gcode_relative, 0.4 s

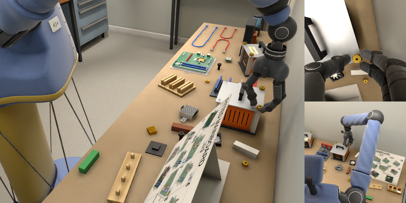R 871 -250 138, 0 0 -100, 70 -72 0, 19, tips 0 -22 176, 15 20 178, -15 21 178. Base. Camera 463 -979 662, 4 82 -57, 100 -4 1

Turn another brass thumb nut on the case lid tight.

G91 G1 X-0.7 Y-1.0 Z-0.7 A0.5 B0.0 C0.6 S13.0
M100 (thumb) 0.0 3.3 0.0
M100 (index) 0.0 -4.5 0.1
M100 (middle) 0.0 -3.7 0.1
